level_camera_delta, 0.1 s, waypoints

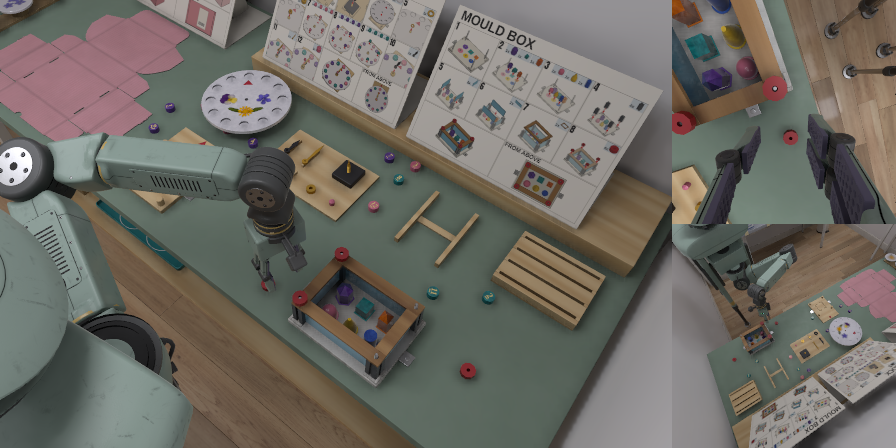R -98 853 514, 0 100 0, -86 0 -51, 47. Base. Camera 987, 0 81 58, 100 0 0

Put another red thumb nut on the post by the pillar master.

R481510520500484501500 B500500500
